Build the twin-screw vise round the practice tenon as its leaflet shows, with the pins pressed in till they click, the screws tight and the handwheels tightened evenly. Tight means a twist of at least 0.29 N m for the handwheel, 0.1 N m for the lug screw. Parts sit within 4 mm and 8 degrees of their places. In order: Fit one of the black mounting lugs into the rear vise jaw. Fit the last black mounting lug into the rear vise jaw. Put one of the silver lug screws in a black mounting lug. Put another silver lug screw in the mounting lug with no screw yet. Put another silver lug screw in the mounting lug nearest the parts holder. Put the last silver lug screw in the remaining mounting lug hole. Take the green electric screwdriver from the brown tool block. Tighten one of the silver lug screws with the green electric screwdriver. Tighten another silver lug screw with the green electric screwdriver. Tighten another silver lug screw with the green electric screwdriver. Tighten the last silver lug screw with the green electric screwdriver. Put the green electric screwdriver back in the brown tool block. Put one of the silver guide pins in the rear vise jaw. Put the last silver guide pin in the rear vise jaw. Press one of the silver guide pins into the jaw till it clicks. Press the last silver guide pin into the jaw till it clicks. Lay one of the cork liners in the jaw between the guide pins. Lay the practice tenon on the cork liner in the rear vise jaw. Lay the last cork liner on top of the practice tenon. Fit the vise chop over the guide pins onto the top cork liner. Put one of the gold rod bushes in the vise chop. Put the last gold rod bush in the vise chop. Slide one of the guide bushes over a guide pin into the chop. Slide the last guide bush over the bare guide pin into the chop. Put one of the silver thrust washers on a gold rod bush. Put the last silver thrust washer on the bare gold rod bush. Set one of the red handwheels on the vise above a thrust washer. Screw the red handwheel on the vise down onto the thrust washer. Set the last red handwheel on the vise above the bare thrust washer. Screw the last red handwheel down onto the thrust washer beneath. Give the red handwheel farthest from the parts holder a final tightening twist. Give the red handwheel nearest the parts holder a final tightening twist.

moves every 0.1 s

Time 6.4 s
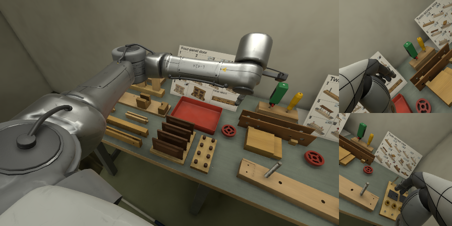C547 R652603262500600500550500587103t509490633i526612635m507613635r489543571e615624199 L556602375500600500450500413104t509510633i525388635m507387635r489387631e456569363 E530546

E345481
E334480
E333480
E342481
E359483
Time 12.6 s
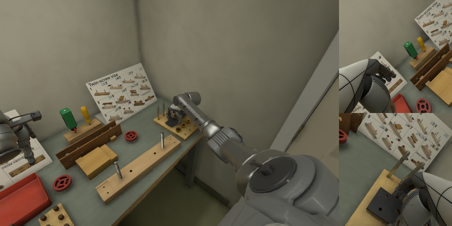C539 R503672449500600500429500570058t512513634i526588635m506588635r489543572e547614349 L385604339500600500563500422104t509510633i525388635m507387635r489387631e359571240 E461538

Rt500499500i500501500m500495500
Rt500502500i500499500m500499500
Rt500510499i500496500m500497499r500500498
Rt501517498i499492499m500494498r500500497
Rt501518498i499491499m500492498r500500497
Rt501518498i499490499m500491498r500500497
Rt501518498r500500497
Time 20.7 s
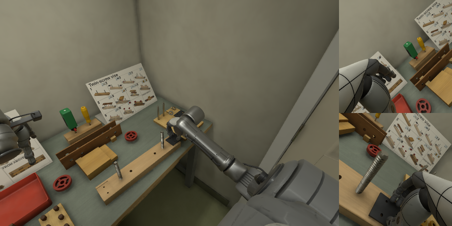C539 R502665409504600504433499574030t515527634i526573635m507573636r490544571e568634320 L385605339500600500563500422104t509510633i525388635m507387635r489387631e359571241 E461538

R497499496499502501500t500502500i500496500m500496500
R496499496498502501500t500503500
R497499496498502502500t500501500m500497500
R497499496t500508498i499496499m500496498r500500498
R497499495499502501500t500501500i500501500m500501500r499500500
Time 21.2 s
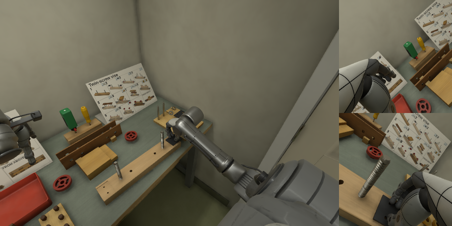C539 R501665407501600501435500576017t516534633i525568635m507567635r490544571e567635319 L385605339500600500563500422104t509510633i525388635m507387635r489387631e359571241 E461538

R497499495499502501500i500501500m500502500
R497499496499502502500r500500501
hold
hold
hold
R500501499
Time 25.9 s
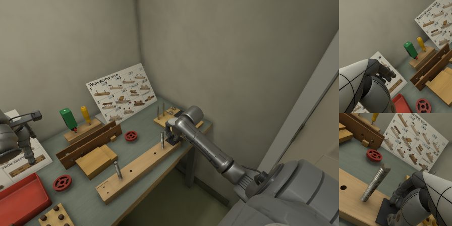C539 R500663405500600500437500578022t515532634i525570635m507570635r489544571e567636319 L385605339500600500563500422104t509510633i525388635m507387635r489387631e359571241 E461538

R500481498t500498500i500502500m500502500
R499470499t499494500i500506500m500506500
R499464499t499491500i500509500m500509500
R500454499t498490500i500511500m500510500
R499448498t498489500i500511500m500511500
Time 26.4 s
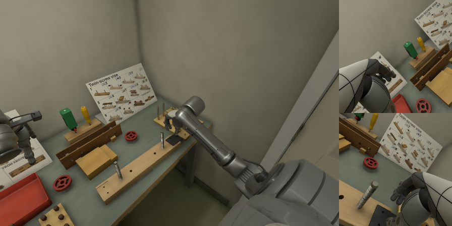C539 R499648405500600500437499578039t514523634i526579635m507579635r489544571e567632324 L385605339500600500563500422104t509510633i525388635m507387635r489387631e359571241 E461538

R497444495t498489500i500511500m500511500
R491444491499499500500t498490500i500509500m500510500
R481452482499495499500i500506500
R471461473500492499500
R465468466500490500500
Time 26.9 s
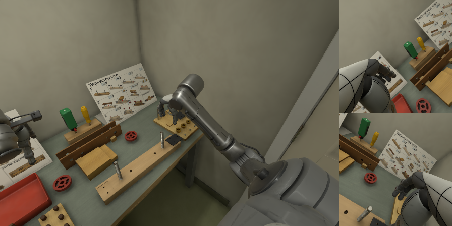C539 R492623399500600501433500574064t512511634i526591635m507592635r489544571e564624335 L385605339500600500563500422104t509510633i525388635m507387635r489387631e359571241 E461538

R462471464499489500500
R461473463499489500500e482486520
R460474464499490500500e489477525
R463475465499490500500e493473526
R466477467499491500500e493470526
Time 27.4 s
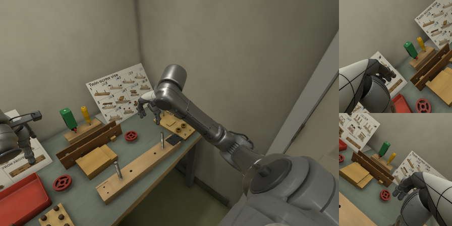C539 R474610381501600500421500561065t512510634i526591635m507592635r489544571e557616345 L385605339500600500563500422104t509510633i525388635m507387635r489387631e360571241 E461538

R471480471499492501500e489477521
R474483475499493501500e488480518
R479486480499494501500e491481515
R484489484499496500500e492485511
R492493490
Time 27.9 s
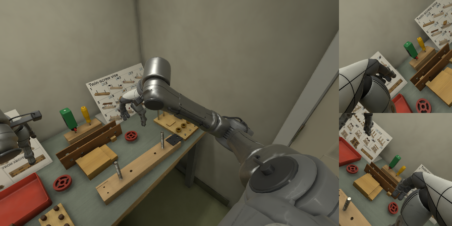C539 R462602370501600500415501552065t512510634i526591635m507592635r489544571e553605354 L385605339500600500563500422104t509510633i525388635m507387635r489387631e360571241 E461538

R497497495500499501500
hold
hold
R500499499
hold
hold
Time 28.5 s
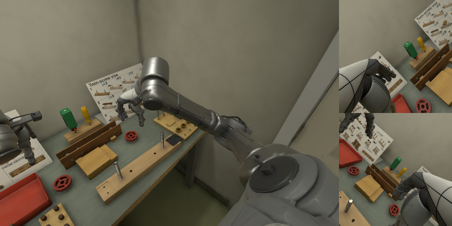C539 R461602369500600500414500552065t512510634i526591635m507592635r489544571e552605354 L385605339500600500563500422104t509510633i525388635m507387635r489387631e360571241 E461538

R500500499
hold
hold
hold
B498497504
B493489516
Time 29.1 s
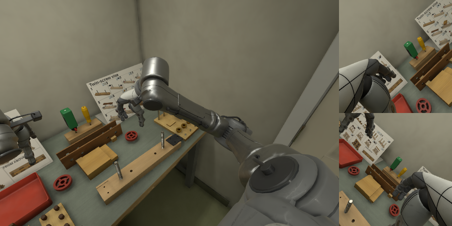C539 R461602369500600500414500552065t512510634i526591635m507592635r489544571e552605354 L385605339500600500563500422104t509510633i525388635m507387635r489387631e360571241 E461538

B486477533
B480466550
B476457562
B473452568
B472451570
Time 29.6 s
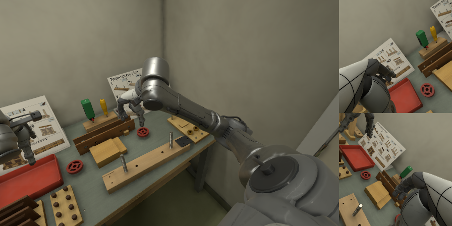C538 R461602369500600500414500552065t512510634i526591635m507592635r489544571e552605355 L385604339500600500563500422104t509510633i525388635m507387635r489387631e360571241 E461538

B474455566
B478462556
B484472541
B491484524
hold
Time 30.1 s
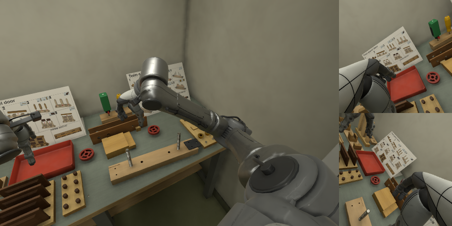C539 R460602370500600500414500552065t512510634i526591635m507592635r489544571e550605354 L384605339500600500563500422104t509510633i525388635m507387635r489387631e358571241 E461538

hold
hold
hold
hold
hold
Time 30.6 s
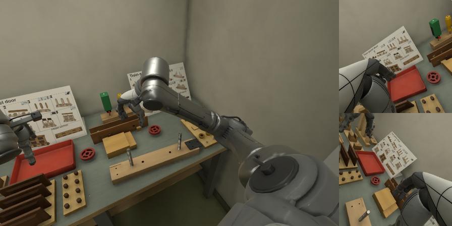C539 R461602369500600500414500552065t512510634i526591635m507592635r489544571e552605354 L385605339500600500563500422104t509510633i525388635m507387635r489387631e359571241 E461538

hold
hold
hold
hold
R506499505500501500500
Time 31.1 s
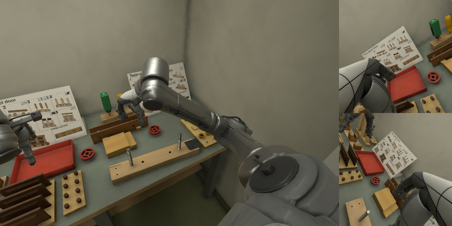C539 R461602369500600500414500552065t512510634i526591635m507592635r489544571e552605354 L385605339500600500563500422104t509510633i525388635m507387635r489387631e360571241 E461538

R513500512500502500500
R522503521500503500500
R530506526500505500500
R538510530500506500500
R542513531501506500500
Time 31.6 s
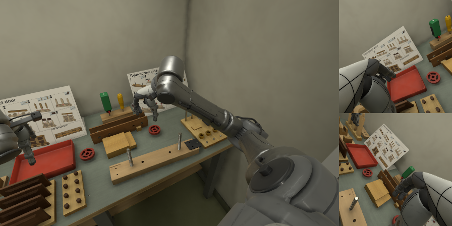C539 R475606382500600499419501558065t512510634i526591635m507592635r489544571e564605351 L385605339500600500563500422104t509510633i525388635m507387635r489387631e360571241 E461538

R544515532501506500500
R544515532501507500500
R544515532500507500500e526503485
R544515532500507500500e522503486
R543515533501506499500
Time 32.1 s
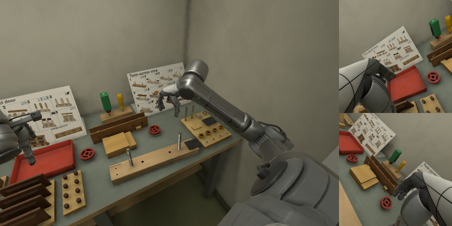C539 R497614400499600499426500567065t512510634i526591635m507592635r489544571e580606343 L385605339500600500563500422104t509510633i525388635m507387635r489387631e359571241 E461538

R543515533501506499500
R544514532501507499500
R544514531501507500500
R544514532501507500500
R543515532501507500500
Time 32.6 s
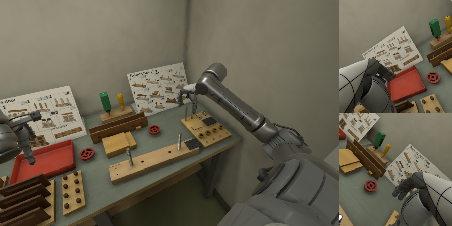C539 R519622417500600499434500575065t512510634i526591635m507592635r489544571e589605338 L385605339500600500563500422104t509510633i525388635m507387635r489387631e359571241 E461538

R543515532501507499500
R543515532501506499500
R543514532501506499500
R543514532501507500500
R543515532501507500500
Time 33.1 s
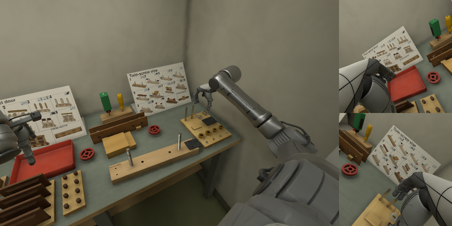C539 R542630434499600499443500582065t512510634i526591635m507592635r489544571e592602337 L385605339500600500563500422104t509510633i525388635m507387635r489387631e359571241 E461538

R542517531501507499500
R539522530501506499500
R536527527501505499500
R529531522501505500500
R522533516501504499500
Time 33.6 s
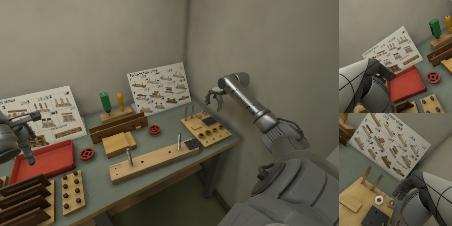C539 R560644449499600499451500587065t512510634i526591635m507592635r489544571e588600341 L385605339500600500563500422104t509510633i525388635m507387635r489387631e359571240 E461538

R512531510
R505528505
R500523501
R499517498501501500500
R499508498
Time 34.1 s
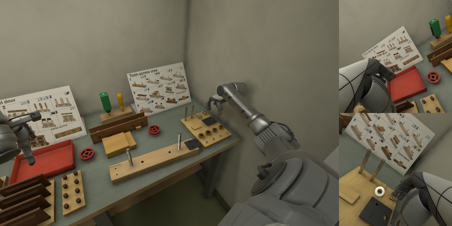C539 R563656451500600500452500588065t512510634i526591635m507592635r489544571e583603343 L385605339500600500563500422104t509510633i525388635m507387635r489387631e359571240 E461538

hold
hold
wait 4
R500497498
hold
hold
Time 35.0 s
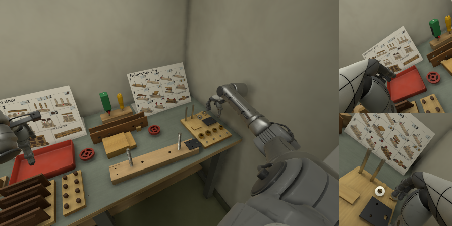C539 R563656451500600500452500588065t512510634i526591635m507592635r489544571e583604342 L385605339500600500563500422104t509510633i525388635m507387635r489387631e359571240 E461538

hold
R499506499
R499514500
R498519500
R498520499
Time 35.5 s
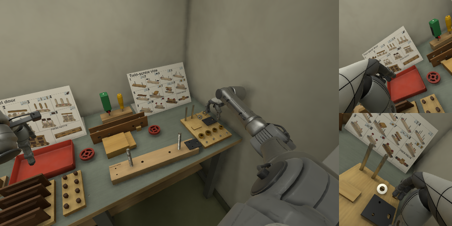C539 R562663452500600500452500588065t512510634i526591635m507592635r489544571e581605343 L385605339500600500563500422104t509510633i525388635m507387635r489387631e359571240 E461538

R499519499
R500518499
R500515498
R499512498
R500506498
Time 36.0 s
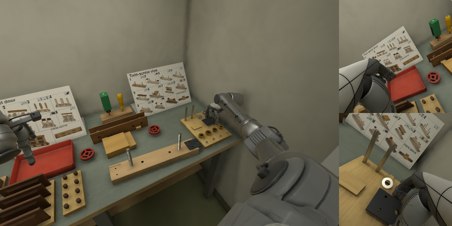C539 R562671452500600500452500588065t512510634i526591635m507592635r489544571e577607344 L385605339500600500563500422104t509510633i525388635m507387635r489387631e359571240 E461538

hold
hold
R500499498
hold
Rt500502499i500498500m500498500
Rt501505500i500495500m500495500
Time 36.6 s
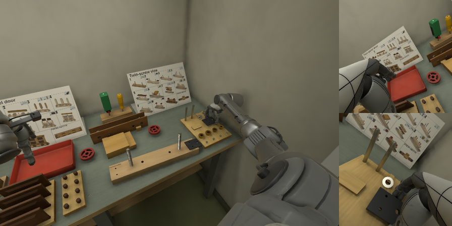C539 R562672452500600500452500588063t512511634i526590635m507591635r489544571e576607344 L385605339500600500563500422104t509510633i525388635m507387635r489387631e359571240 E461538

Rt501505500i500495500
Rt501505500i500495500m500495500
Rt500499500i500499500m499500500
Rt500506500i500497500m500497500r500500499
Rt501513499i499494500m500494499r500500497
Rt501519497i499492499m500492498
Rt501517497i499492499r500500497
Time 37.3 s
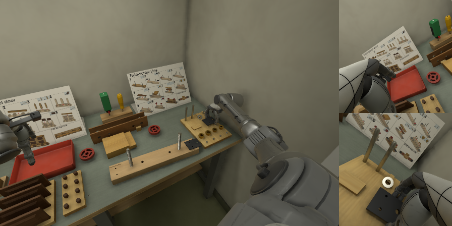C539 R562672452500600500452500588055t513515634i525587635m507587635r489544568e576607344 L385605339500600500563500422104t509510633i525388635m507387635r489387631e359571240 E461538

Rt501518497i500490499m500490498r500500497
Rt501518497r500500497
Rt501518497r500500497
Rt501518498r500501497
R500496498t501518498r500501497
R500490498t501518498r500501497
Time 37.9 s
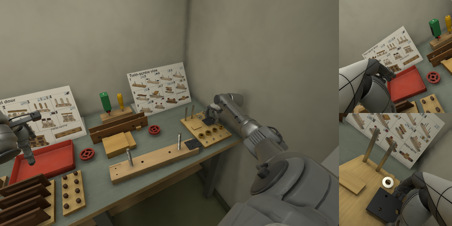C539 R562672452500600500452500588055t513515634i526586635m507586635r489545563e577607344 L385605339500600500563500422104t509510633i525388635m507387635r489387631e359571240 E461538

R500482498t501519497
R500472499t501519497m499491498r500501498
R500464499t501519497
R499454499t501519498r500501499
R497448498500499500500t501519498
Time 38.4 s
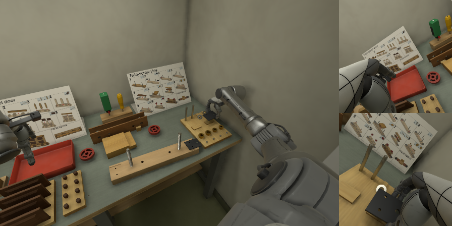C539 R562660452500600500452500588055t513515634i526586635m507586635r489546561e582604343 L385605339500600500563500422104t509510633i525388635m507387635r489387631e359571240 E461538

R489446500502497499500t501519498
R480448501505494498500t501519497
R470455503509491496500t501519497i499491499
R463461503512488495500t501519497
R458465504514487495500t501519497
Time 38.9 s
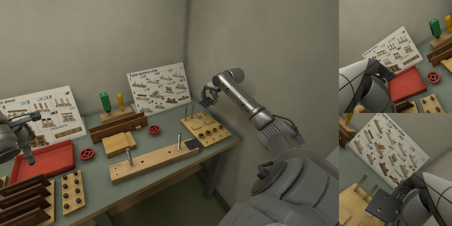C539 R551634454505599512442493581054t513515634i526586635m507586635r489546560e585599344 L385605339500600500563500422104t509510633i525388635m507387635r489387631e359571240 E461538

R457466504514486495500t501519497
R457467502514486494500t501519497
R457467501514487494500t501518497
R455466499514487495500t501518497m500492499
R454467496514486495500t501519497
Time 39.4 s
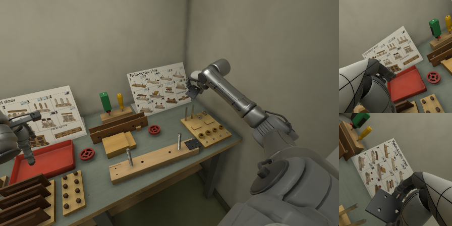C539 R529618457510592538423483562055t513515634i526586635m507586635r489546560e581598347 L385605339500600500563500422104t509510633i525388635m507387635r489387631e359571240 E461538

R454466493514486496500t501519498e485500508
R454466491514486496500t501518497
R453466489514486496500t501518497
R454467487514486495500t501518497
R454467484514487495500t501518497
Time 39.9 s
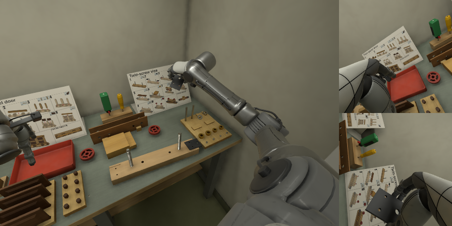C539 R505601454505579561409478536055t513515634i526586635m507586635r489546560e576597351 L385605339500600500563500422104t509510633i525388635m507387635r489387631e359571240 E461538

R454468482514487496500t501518498
R454470480513486496500t501518498
R455470478513486496500t501518498
R456472475513486496500t501519497
R455473473513486496500t501519497
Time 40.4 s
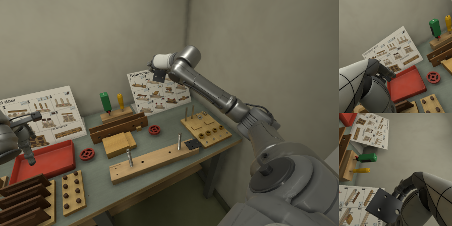C539 R482586445494562578402480509055t513515634i526586635m507586635r489546560e570595354 L385605339500600500563500422104t509510633i525388635m507387635r489387631e359571240 E461538

R456475471513486495500t501519497e483497508
R456476470513486495500t501518497e482497508
R456479468512485495500t501518498e483495508
R457481466512485495500t501518498
R458483463512485494500t501518498
